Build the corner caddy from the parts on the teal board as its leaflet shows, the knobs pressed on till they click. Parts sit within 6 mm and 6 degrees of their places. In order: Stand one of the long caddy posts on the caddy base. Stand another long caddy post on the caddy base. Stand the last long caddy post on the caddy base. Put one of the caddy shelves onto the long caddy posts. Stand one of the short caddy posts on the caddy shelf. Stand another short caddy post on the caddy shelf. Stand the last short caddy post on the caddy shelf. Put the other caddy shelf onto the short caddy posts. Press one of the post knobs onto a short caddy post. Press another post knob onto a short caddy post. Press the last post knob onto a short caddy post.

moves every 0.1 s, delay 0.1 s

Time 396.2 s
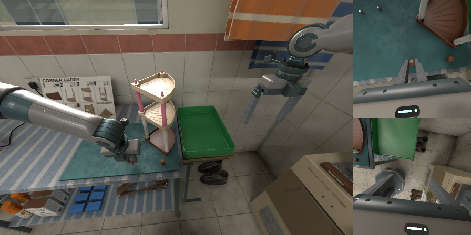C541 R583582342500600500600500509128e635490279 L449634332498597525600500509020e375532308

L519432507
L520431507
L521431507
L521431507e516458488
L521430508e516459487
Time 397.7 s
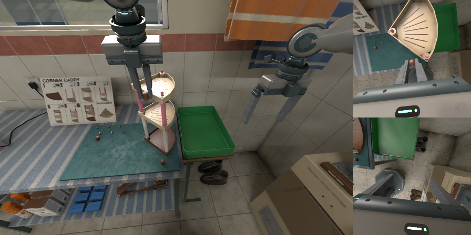C541 R583582342500600500600500509128e635490279 L476553344498597524600500509020e397485296

L535481513
L525496509
L512503505
L504503501
hold
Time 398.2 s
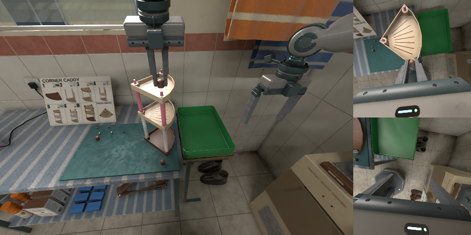C541 R582582342500600500600500509128e634490279 L487547348497597524600501509020e410482299

hold
hold
hold
L499504499
L498509498
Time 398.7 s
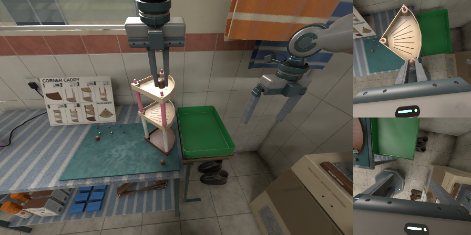C541 R583582342500600500600500509128e635490279 L488547348498597525600500509020e410482299

L498513498
L498513498
L499514499
L499516499
L499518498
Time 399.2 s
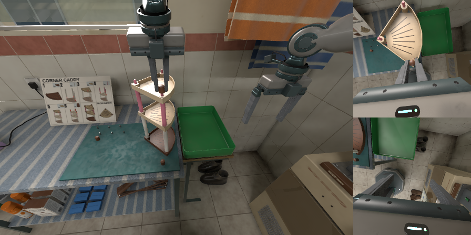C541 R583582342500600500600500509128e635490279 L487552348498597525600500509020e409483301

L499517498
L499512499e500503503
hold
hold
hold
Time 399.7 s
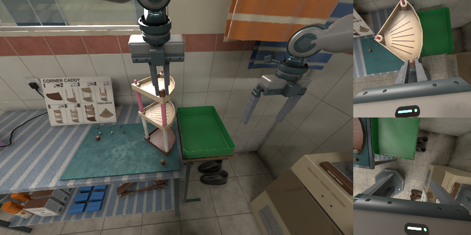C540 R583582343500600500600500509128e635490280 L488555349498597526600500509020e409484302

hold
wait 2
L498503499
L498497499
L498496499
hold
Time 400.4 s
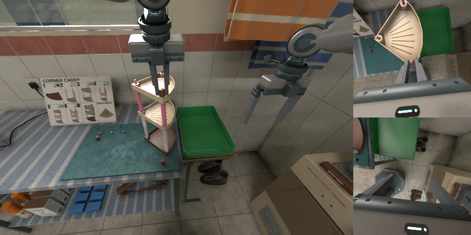C541 R582582343500600500600500509128e634490280 L487555348498597525600500509020e409484302

hold
L499496497
hold
hold
hold
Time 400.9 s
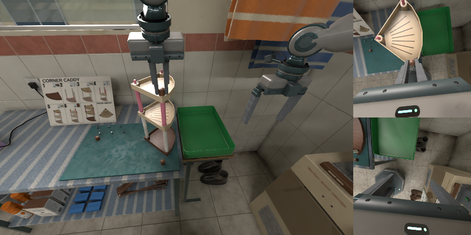C541 R583582342500600500600500509128e635490279 L487554348498597525600500509020e409484301

hold
L498499499
hold
hold
L498502499
L499504499500500500520
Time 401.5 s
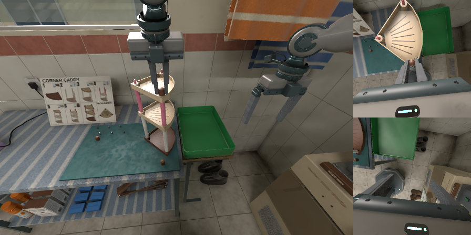C541 R583582342500600500600500509128e635490279 L487554348498597525600500509020e409484301

L499504498
hold
hold
L499498499
L498489499
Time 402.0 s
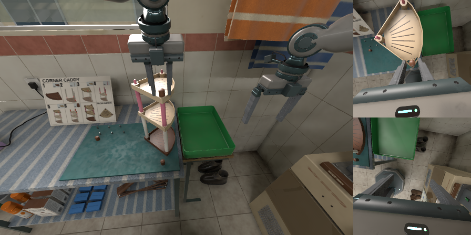C541 R583582342500600500600500509128e635490279 L487555348498597524600500509040e409485302

L497478499
L489467497
L479464496
L464476498e472498484
L451494501e462506486
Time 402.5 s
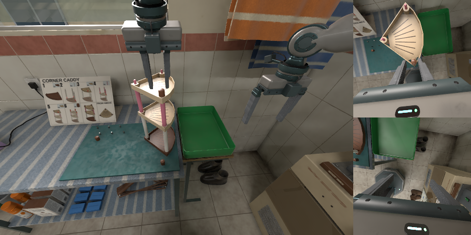C541 R582582342500600500600500509128e634490279 L485547348498597524600500509040e407483299

L443516504
L440531507
L442541509
L444546510
L446549510e457534495
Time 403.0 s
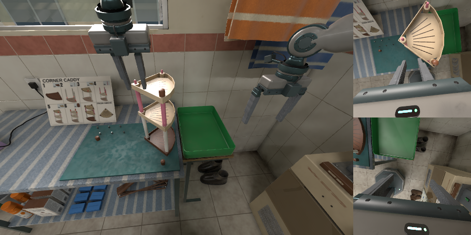C541 R583582342500600500600500509128e635490279 L464552350498597525600500509040e390489295

L446550510e459534494
L447551511e461535493
L448551511e463537493
L448552511e465538493
L448552511500500500503e467538491
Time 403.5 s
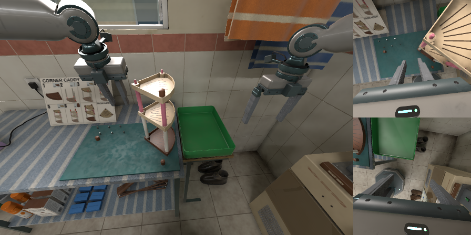C541 R583582342500600500600500509128e635490279 L443572355498597524600500509040e373503292

L448551511
L448551511
L448551511
L448551511
L447551511e478533488
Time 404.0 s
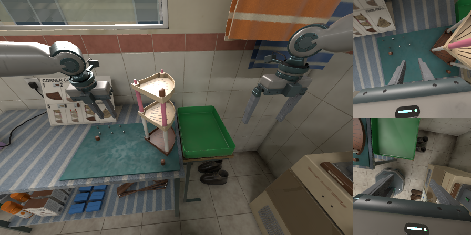C541 R583582342500600500600500509128e635490279 L422593360498597524600500509043e360518287

L447551511e480531487
L447551510e483531489
L448551510e485531490
L449550510e487529491
L451548510
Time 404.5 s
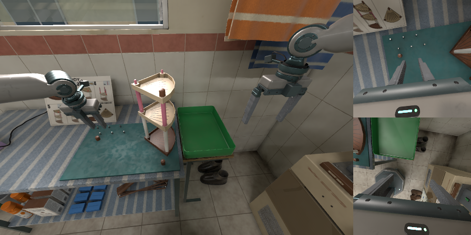C541 R583582342500600500600500509128e635490279 L401614364498597524600500509043e352531282

L461542508
L473534506
L486521504
L494510502
hold
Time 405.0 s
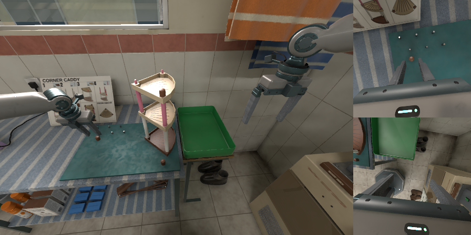C541 R583582342500600500600500509128e635490279 L387631368498597524600500509043e349540280

hold
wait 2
L501499499
L502499499
hold
hold
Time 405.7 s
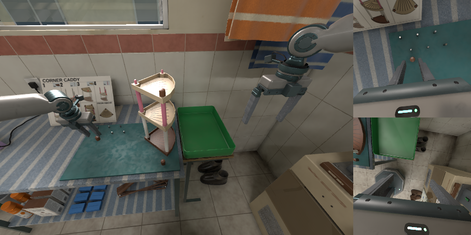C541 R583582342500600500600500509128e635490279 L386632368498597524600500509043e349541280

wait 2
L501504500
L501510502
L501517503
L501520504
L500520504
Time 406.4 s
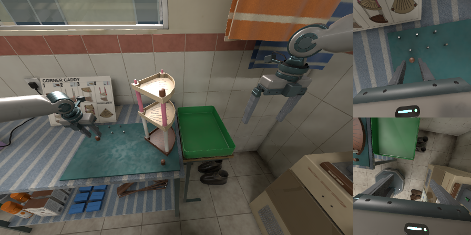C541 R583582342500600500600500509128e635490279 L387635369498597524600500509043e349542281

L500518503e505505509
L500511502
hold
L500501500
L500500499500500501460
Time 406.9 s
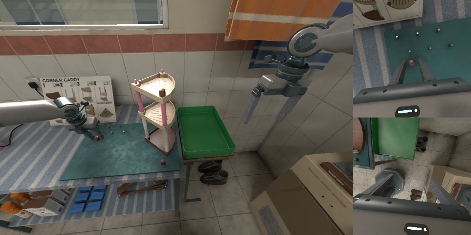C541 R583582342500600500600500509128e635490279 L387641370498597524600500509043e350544284

L500499499500500501460
L500499499500500500471
hold
hold
hold
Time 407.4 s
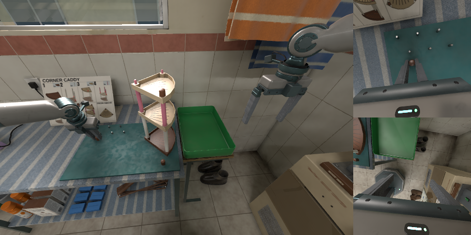C541 R583582342500600500600500509128e635490279 L387641370498597524600500509020e351544284

hold
hold
L502489499
L505478499
L515462500
L525451500
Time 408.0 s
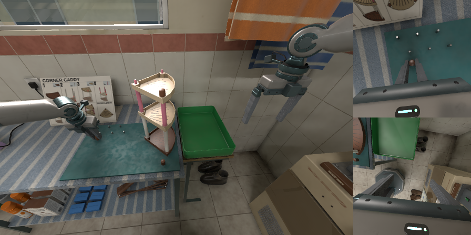C541 R583582342500600500600500509128e635490279 L387639370498597524600500509020e350543283

L535443501e512471510
L540440501
L543440501
L544440501
L544440500
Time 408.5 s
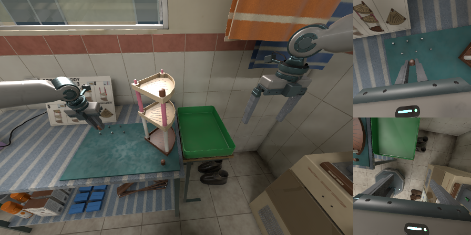C541 R583582342500600500600500509128e635490279 L400618371498597525600500509020e354533286

L543440500e524466516
L543440500
L543439500
L543439500
L542439500e531466513
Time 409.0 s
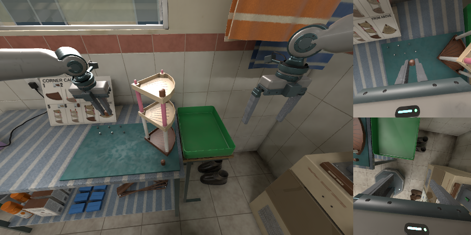C541 R583582342500600500600500509128e635490279 L417594372498597524600500509020e362520291

L541439500e533465512
L541439499e534465511
L541438499e535466511
L541439499e537468511
L542439498e539468510
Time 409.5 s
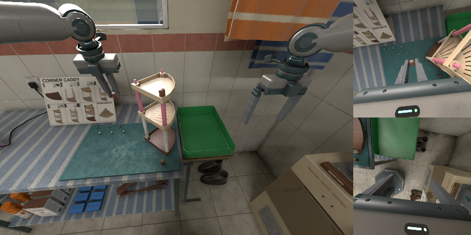C541 R583582342500600500600500509128e635490279 L434570372498597524600500509020e375505295

L544442498e541470509
L547449497
L548460497
L539479497
L527495498
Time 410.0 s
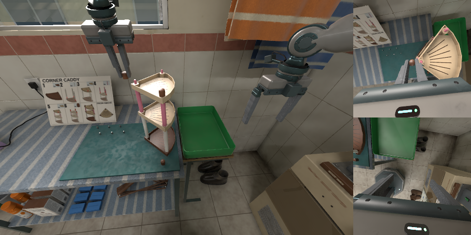C541 R583582342500600500600500509128e635490279 L452548372498597524600500509020e390493299

L514503499
hold
hold
L499500498
hold
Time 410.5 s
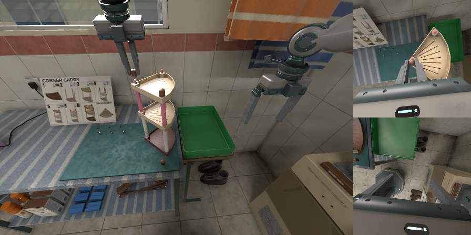C541 R583582342500600500600500509128e635490279 L459547372498597524600500509020e395492301

hold
hold
hold
L497500499
hold
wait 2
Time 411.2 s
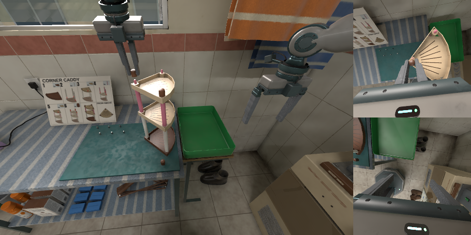C541 R583582342500600500600500509128e635490279 L458547372498597524600500509020e395492301

L499499498
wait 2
L499503497
L498508497
L498511497
L498512498
L499513498e499503503
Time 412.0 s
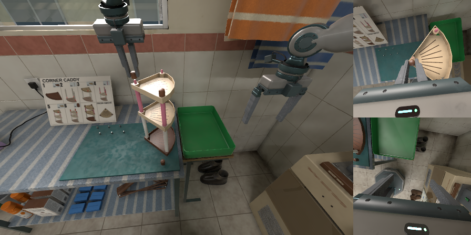C541 R583582342500600500600500509128e635490279 L458549371498597524600500509020e394493301

L499515498
L499517498
L499517498
L499512499500500500500
hold
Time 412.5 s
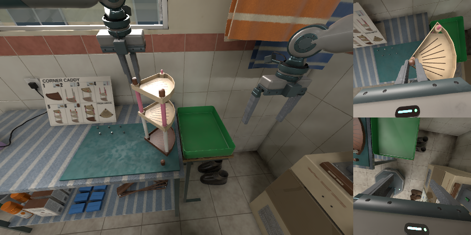C541 R583582342500600500600500509128e635490279 L458555371498597525600500509020e393495302

hold
hold
L498502499
L498496499
L498495499
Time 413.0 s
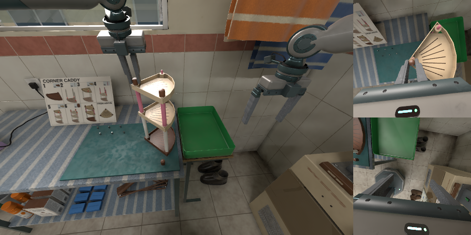C541 R583583343500600500600500509128e635491280 L458555372498597525600500509020e393495302

hold
L499495498
hold
hold
hold
